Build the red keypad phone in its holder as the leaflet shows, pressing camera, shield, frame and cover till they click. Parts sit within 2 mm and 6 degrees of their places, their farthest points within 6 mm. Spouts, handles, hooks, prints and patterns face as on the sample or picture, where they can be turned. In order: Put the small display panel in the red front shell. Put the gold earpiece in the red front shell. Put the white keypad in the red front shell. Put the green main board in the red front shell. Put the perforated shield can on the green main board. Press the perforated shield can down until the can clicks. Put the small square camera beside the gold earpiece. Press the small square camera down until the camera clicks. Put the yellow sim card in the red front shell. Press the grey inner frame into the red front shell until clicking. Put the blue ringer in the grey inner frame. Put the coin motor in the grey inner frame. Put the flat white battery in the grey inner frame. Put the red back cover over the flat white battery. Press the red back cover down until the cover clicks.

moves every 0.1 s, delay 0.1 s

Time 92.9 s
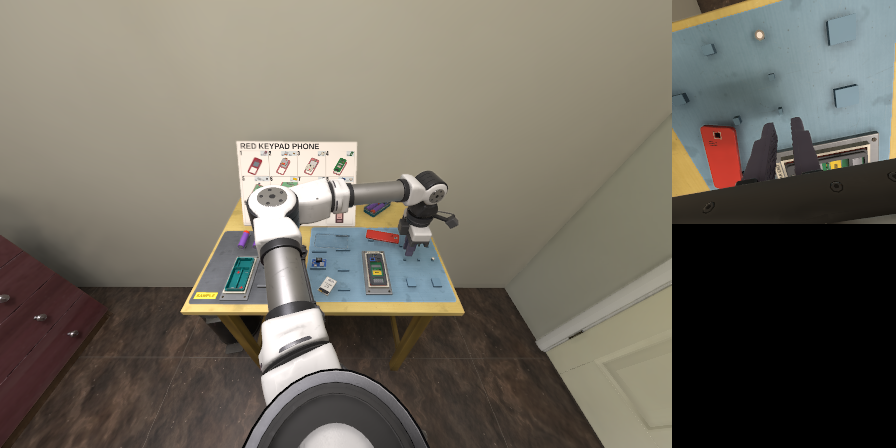C543 R558633363500600500499500400016e470569333 E500543

R546509504
R539509503
R525506502
R513503501
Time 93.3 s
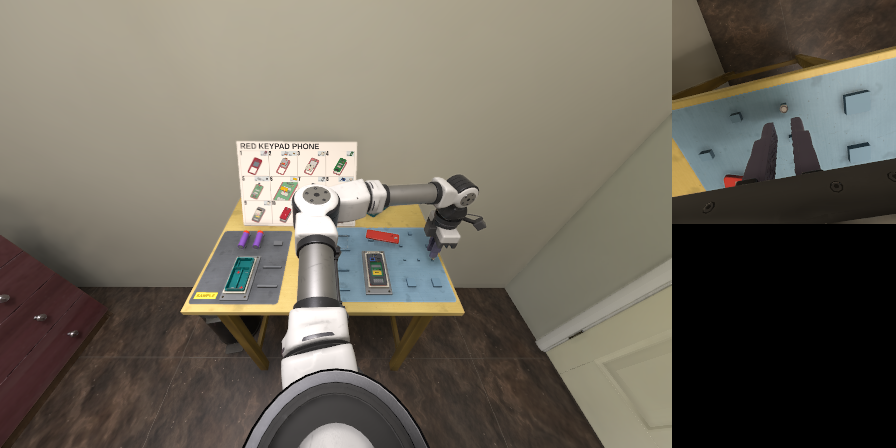C543 R577636365500600500499500400016e489572337 E500543

R505501501
hold
hold
hold
R499502499
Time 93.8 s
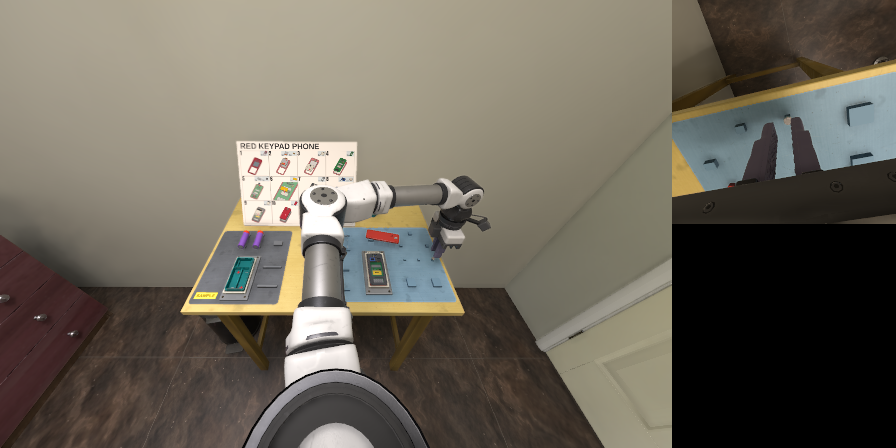C543 R579637365501600500499500400016e492572337 E500543

R499504498
R499505497
R499506497
R499508499
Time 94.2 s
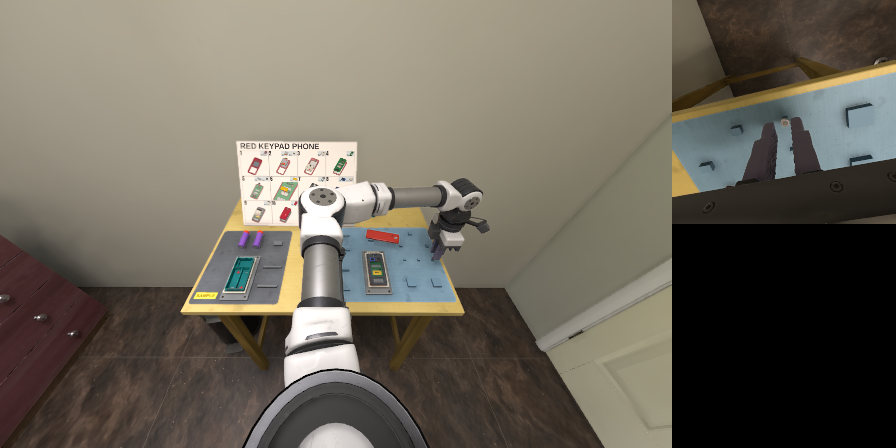C543 R578639364501600500499500400016e492573337 E500543

R499509500
R499508500
R500505500
R500502500
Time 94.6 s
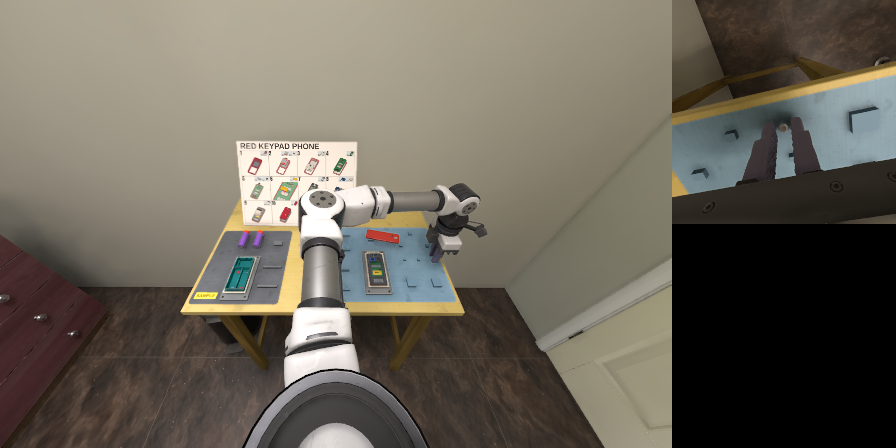C543 R578642364501600500499500400016e491574338 E500543

hold
R500500500501500500492
hold
R500500500500500500500
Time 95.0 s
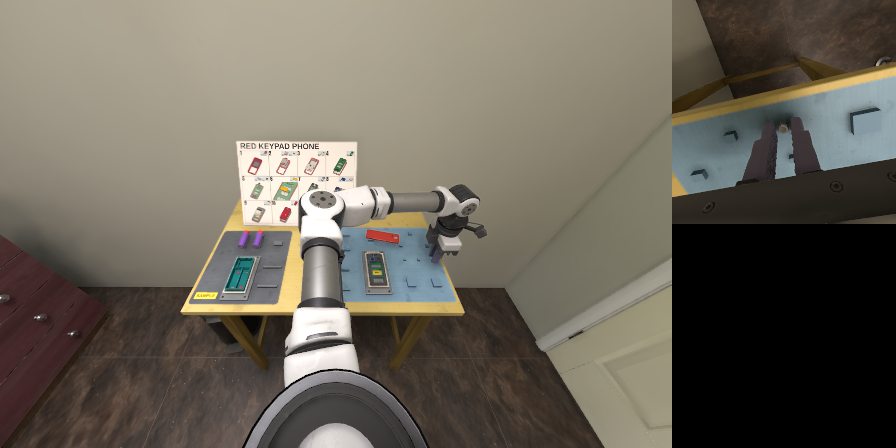C543 R578642364501600501499501400016e491575338 E500543

hold
hold
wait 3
R500498500
R499495500
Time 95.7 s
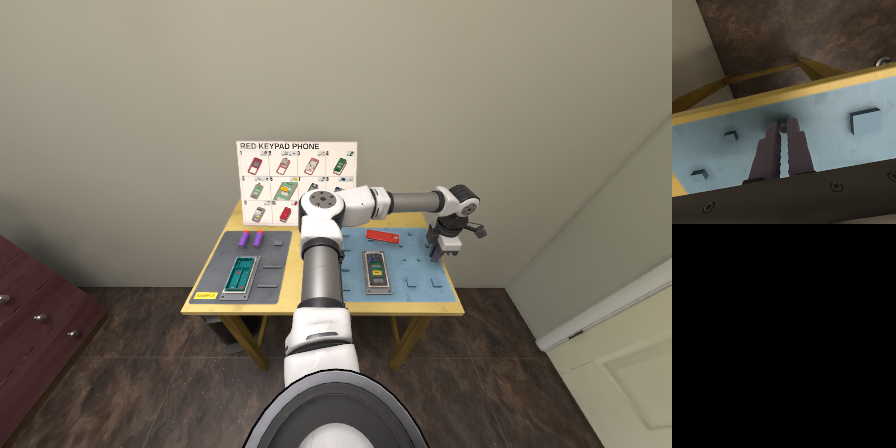C543 R578642364501600501499501400009e491575338 E500543

R497489500
R491484500
R478481499
R465482498
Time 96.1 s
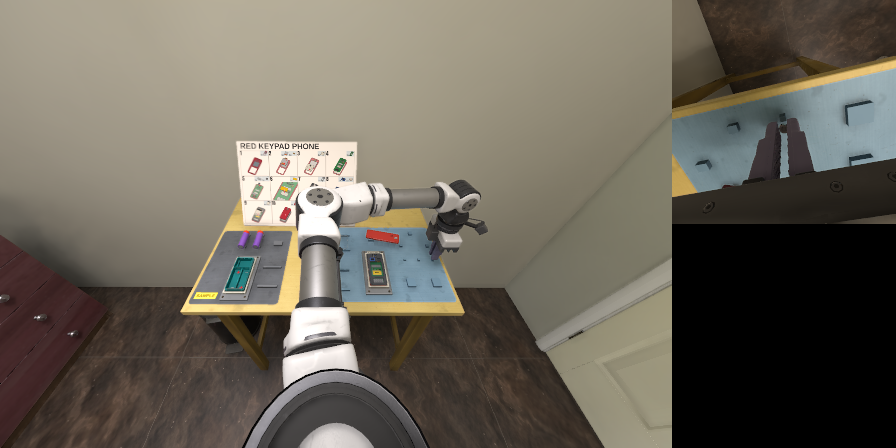C543 R576638364501600501499501400009e489572337 E500543

R454488497
R448495496
R446502496
R447508496
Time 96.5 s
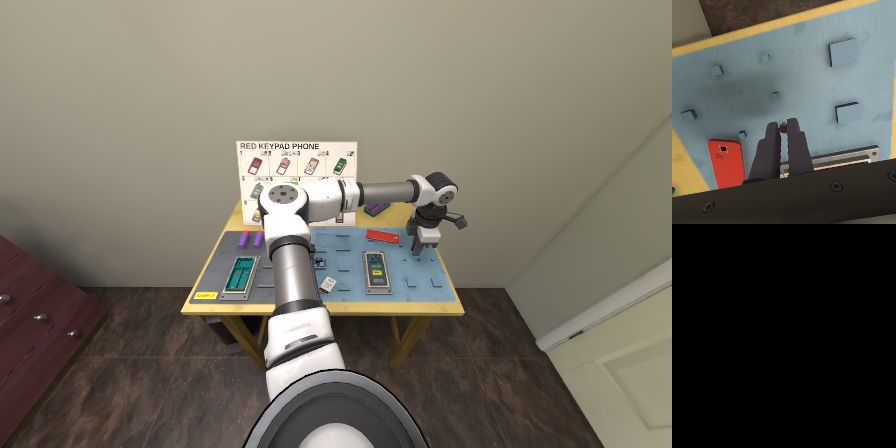C543 R558633363501600501499501400009e471568333 E500543

R452511497
R459510497
R473507498
R487503499
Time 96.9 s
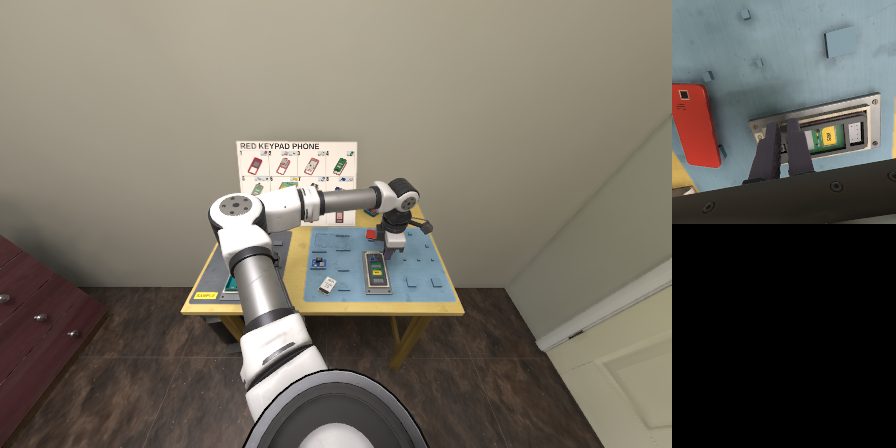C543 R537636361501600501499501400009e453569325 E500543

R495501500
hold
hold
hold
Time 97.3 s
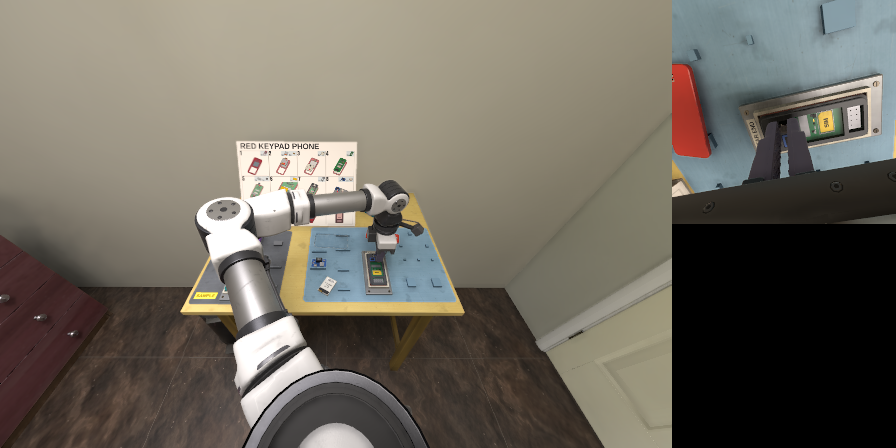C543 R533637361501600501499501400009e450569324 E500543

R501501500
R501502500
R500503500
R500503500
